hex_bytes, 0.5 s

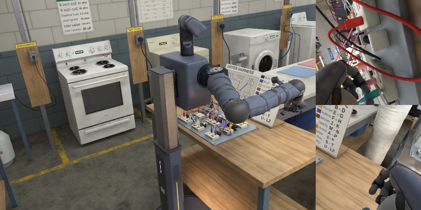R 570 592 1207, -21 94 27, 79 0 62, 13, tips 17 27 107, 17 67 108, 7 43 74, -10 40 66, -21 40 59. L 351 820 1895, 89 46 -1, 2 -2 100, 1, tips 18 -35 106, 19 -56 107, 6 -45 63, -10 -43 55, -22 -42 50. Base. Camera 865, -3 38 92, 100 8 0

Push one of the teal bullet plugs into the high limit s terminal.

800800800800800800DCD80080080080080080080080080080080080080080080081F8017E2800800800FFF80E77D7A581E868799800800800800800800800800800800800800
